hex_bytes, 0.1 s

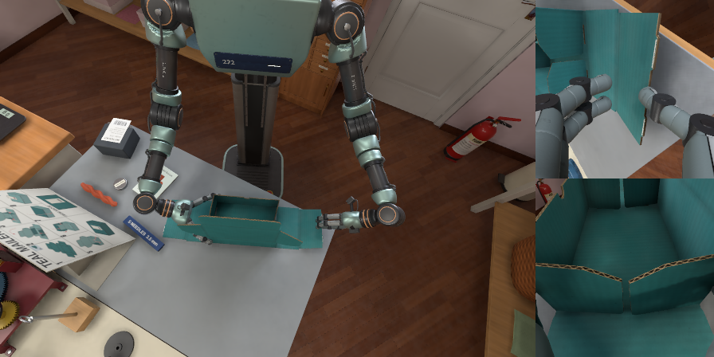R -138 868 258, 92 39 -7, -7 0 -100, 126, tips 0 -86 138, 12 87 137, -12 86 139. L 256 855 236, -71 70 5, 70 72 -5, 25, tips 0 22 146, 12 -20 146, -12 -20 146. Base. Camera 914, 6 90 44, 100 -7 0

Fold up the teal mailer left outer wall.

80080080080080080000080080080080080080080080080080579A7EF800800800E028007F2803800800800800800800800800800
